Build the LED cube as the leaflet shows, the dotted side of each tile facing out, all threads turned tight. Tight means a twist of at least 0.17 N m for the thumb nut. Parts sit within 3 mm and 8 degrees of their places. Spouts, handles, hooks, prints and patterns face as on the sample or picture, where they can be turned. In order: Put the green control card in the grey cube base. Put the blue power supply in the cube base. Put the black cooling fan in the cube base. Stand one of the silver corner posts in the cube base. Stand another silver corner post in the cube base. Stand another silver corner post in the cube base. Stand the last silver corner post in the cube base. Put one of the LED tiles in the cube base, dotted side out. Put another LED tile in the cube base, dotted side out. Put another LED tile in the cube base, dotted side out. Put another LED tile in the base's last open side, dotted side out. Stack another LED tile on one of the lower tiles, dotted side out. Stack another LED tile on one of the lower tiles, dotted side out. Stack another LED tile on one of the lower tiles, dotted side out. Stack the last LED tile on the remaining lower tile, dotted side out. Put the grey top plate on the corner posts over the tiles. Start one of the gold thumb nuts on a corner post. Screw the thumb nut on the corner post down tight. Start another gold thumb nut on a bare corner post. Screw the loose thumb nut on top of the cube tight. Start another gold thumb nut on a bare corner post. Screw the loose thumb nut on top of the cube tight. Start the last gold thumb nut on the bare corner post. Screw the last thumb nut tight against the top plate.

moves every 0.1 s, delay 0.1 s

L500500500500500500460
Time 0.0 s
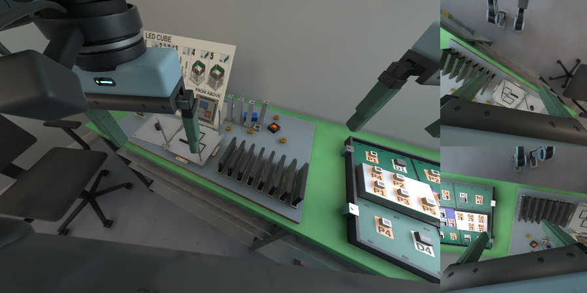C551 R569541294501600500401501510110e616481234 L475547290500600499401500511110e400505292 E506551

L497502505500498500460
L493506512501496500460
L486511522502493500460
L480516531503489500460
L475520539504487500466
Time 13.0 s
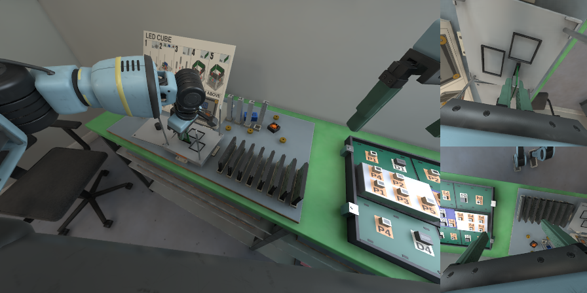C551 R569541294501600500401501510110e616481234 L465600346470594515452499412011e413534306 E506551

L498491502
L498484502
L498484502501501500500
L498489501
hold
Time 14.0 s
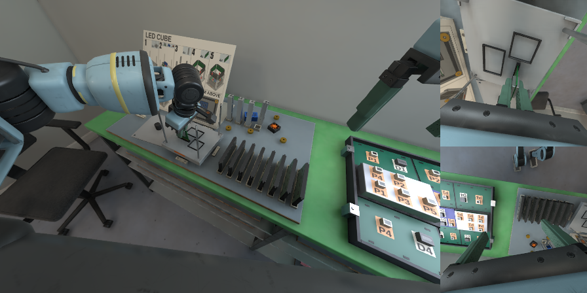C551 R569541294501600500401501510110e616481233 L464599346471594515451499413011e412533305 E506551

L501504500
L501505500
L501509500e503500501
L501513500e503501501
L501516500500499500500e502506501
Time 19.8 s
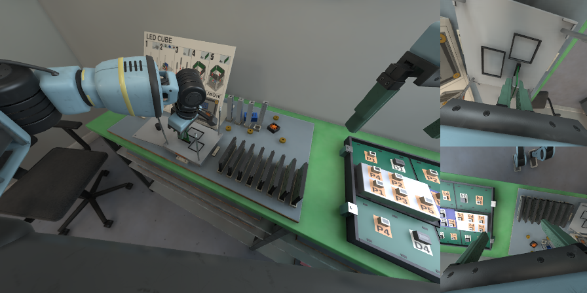C551 R569541294501600500401501510110e616481234 L464601347469594515452498412011e413534307 E506551

L502489502501501497500
L502488502
hold
hold
L501497500
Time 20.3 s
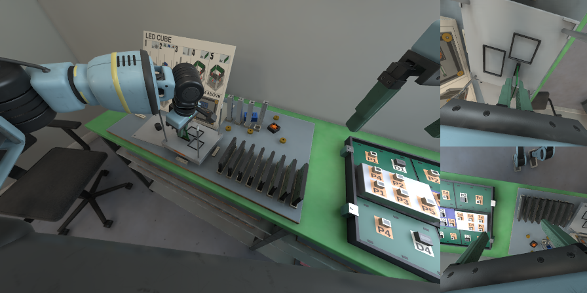C551 R569541294501600500401501510110e616481234 L464598347471594515451499413011e412533305 E506551

hold
L502500499
L503503498
L503505498
L502504499
L502503500500500499500
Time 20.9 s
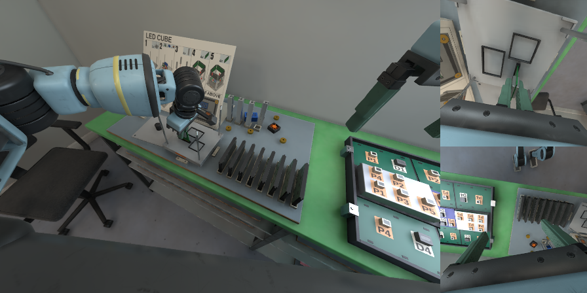C551 R569541294501600500401501510110e616481234 L465600346471595515451499413011e412534305 E506551

L502504501
L502507501
L502511501e501505501
L502515501e501506501
L502518501e501507501
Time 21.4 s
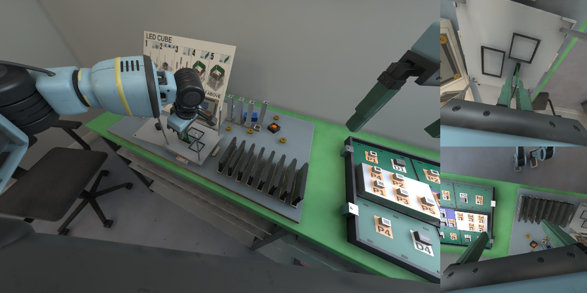C551 R569541294501600500401501510110e616481234 L465600347470594515451499413011e413534306 E506551

Le501508501
hold
hold
hold
L502510501
L502503501
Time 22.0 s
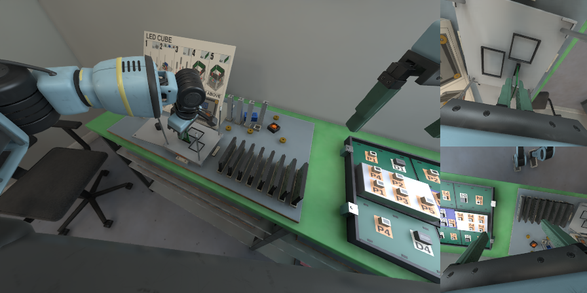C551 R569541294501600500401501510110e616481234 L465601347470594516451499413011e413534306 E506551

L501495502
L501488503500500497500
L501487503
hold
hold
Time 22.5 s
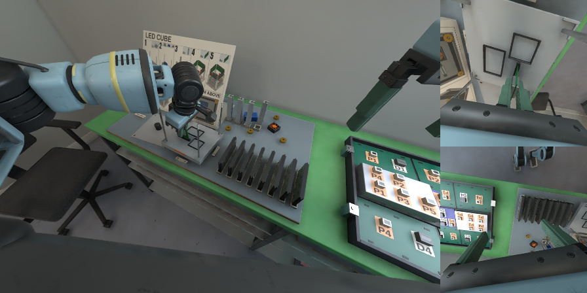C551 R569541294501600500401501510110e616481233 L464598347472595515451499413011e412533305 E506551

hold
L500498502e501497500
L499499503e500499500
L499501503e500500500
L500503503e500501500
L501503503e500501500
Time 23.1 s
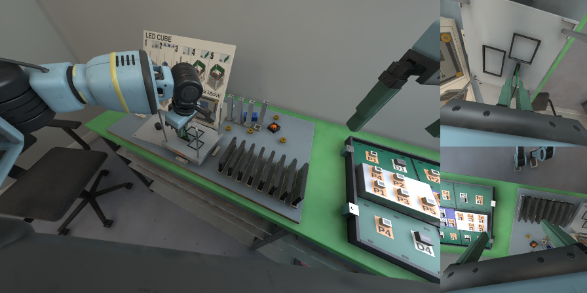C551 R569541294501600500401501510110e616481234 L464599347472595514451498413011e412533305 E506551

L501505503e502502501
L502504503e502502501
L502506504e502503501
L502510504e501506501
L502514504e501507501
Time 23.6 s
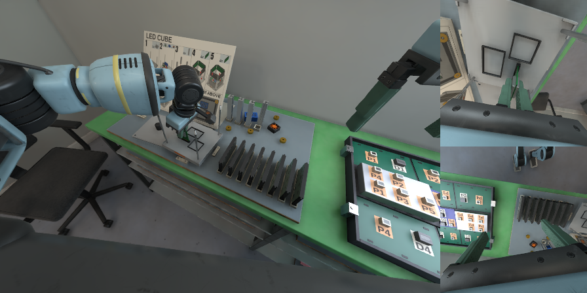C551 R569541294501600500401501510110e616481234 L464600347471595514451498413011e412534306 E506551

L502517504e501508501
L501520504e501508501
L501521504e501508501
hold
hold
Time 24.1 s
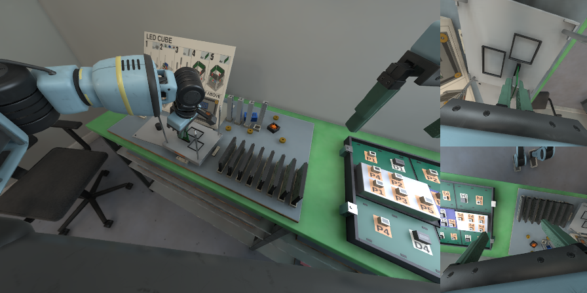C551 R569541294501600501401501510110e616481235 L464601348470594515451498413011e413534307 E506551

hold
L501512504
L501504503
L501497502500499497500
L502490501
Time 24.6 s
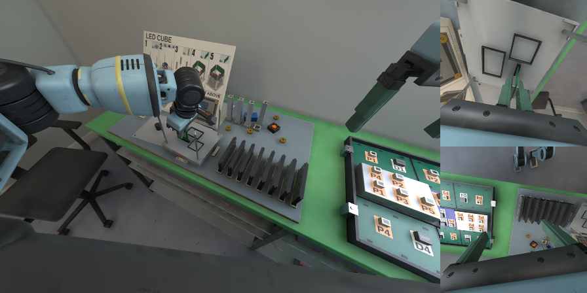C551 R569541294501600500401501510110e616481234 L464600347471595514451498413011e412534306 E506551

L502489501
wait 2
L501497500
hold
L502500501
L503504502
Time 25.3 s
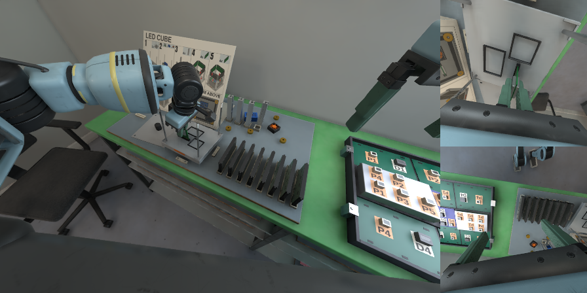C551 R569541294501600500401501510110e616481234 L464598347472595514451499413011e412533305 E506551

L503506502
L503505503
L503504503
L503506504
L503509504
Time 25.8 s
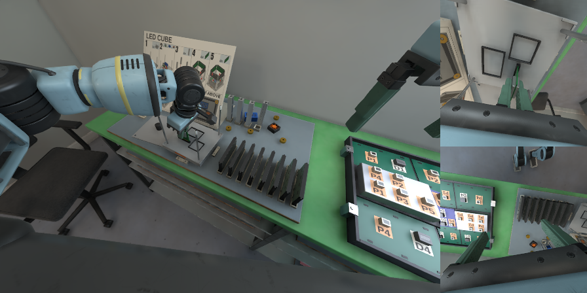C551 R569541294501600500401501510110e616481234 L464601347470595514451497413011e413535306 E506551

L503511504
L503515505
L503518505e501506501
hold
hold
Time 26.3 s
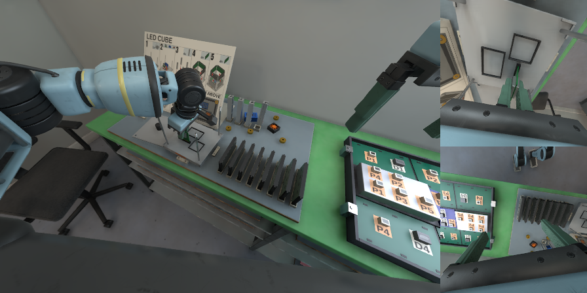C551 R569541294501600501401501510110e616481235 L465601348470594514452498413011e413535307 E506551

hold
hold
L503510505
L502502504
L501495504
L501488504
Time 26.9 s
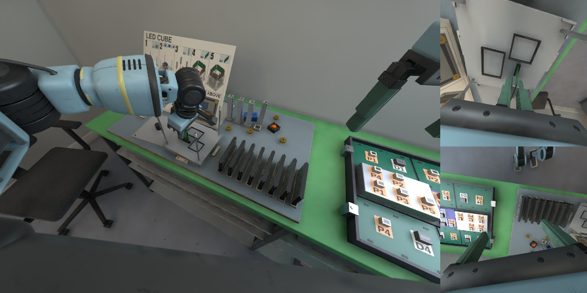C551 R569541294501600500401501510110e616481234 L464600346470594513451497413011e413534306 E506551

L501487504502500497500
hold
hold
hold
L499501501
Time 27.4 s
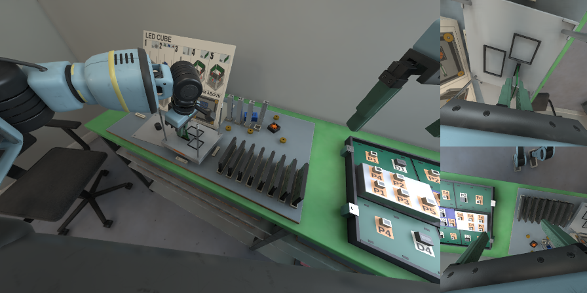C551 R569541294501600500401501510110e616481234 L464598347473595514451499413011e411533305 E506551

L498505501
L498506501
L500505502
L501504502
L501507502
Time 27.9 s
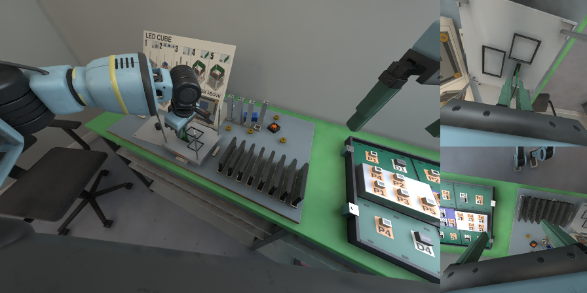C551 R569541294501600500401501510110e616481234 L464600347473595514451499413011e411534305 E506551

L500510502
L500514502e502504501
L500518502e504506502
L500521502e501509501
Le501510501
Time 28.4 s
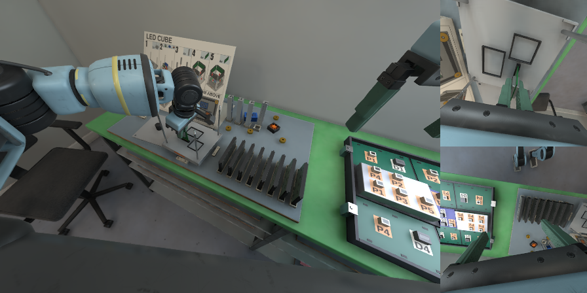C551 R569541294501600501401501510110e616481235 L464600348472595516451499413011e412534306 E506551

L500521502
hold
hold
L500515502
L501509502500499499500
L501503501
